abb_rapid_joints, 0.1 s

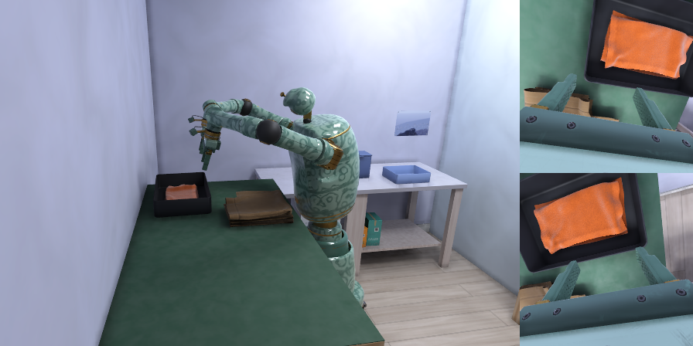R joints 132 35 -105 89 -106 95 -155, 611 -176 224, 27 7 -96, -2 -100 -7, 87. L joints 129 20 -102 81 -106 95 -149, 612 72 225, 26 -8 -96, -2 -100 8, 87. Torso joints 208. Base. Camera 696 1636 677, -20 -93 -30, -98 20 1
T_ROB_R: MoveAbsJ [131.8,34.8,-105.0,88.7,-106.2,95.0,-155.1], vmax, fine, tool0;
T_ROB_R: g_MoveTo 86.6;
T_ROB_L: MoveAbsJ [129.5,20.1,-101.6,81.5,-105.9,94.9,-149.2], vmax, fine, tool0;
T_ROB_L: g_MoveTo 87.3;
Set_torso [207.8];
Set_base [0.0,0.0,0.0];

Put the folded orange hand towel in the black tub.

T_ROB_R: MoveAbsJ [134.9,37.6,-104.8,94.9,-105.3,98.3,-153.4], vmax, fine, tool0;
T_ROB_R: g_MoveTo 89.6;
T_ROB_L: MoveAbsJ [132.4,24.0,-101.5,88.6,-104.9,97.5,-147.6], vmax, fine, tool0;
Set_base [0.0,-0.2,0.0];
